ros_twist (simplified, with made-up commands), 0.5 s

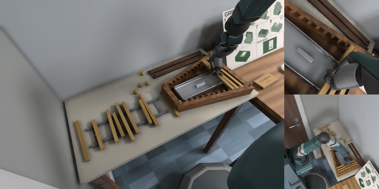R 450 -171 49, -54 6 -84, 83 -13 -54, 0, tips 30 61 109, 20 42 64, 5 42 114. Base. Camera 142 357 594, 58 -25 -78, -49 -87 -9

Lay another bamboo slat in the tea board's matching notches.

twist: {linear: {x: -0.001, y: 0.004, z: 0.000}, angular: {x: 0.01, y: 0.03, z: 0.03}}
gripper: {position: 0.000}
thumb: {thumb_x: 0.000, thumb_y: 0.000, thumb_z: 0.000}
index: {index_x: 0.000, index_y: 0.000, index_z: 0.000}
middle: {middle_x: 0.000, middle_y: 0.003, middle_z: 0.002}
cmd_vel: {linear: {x: 0.000, y: 0.000}, angular: {z: 0.000}}
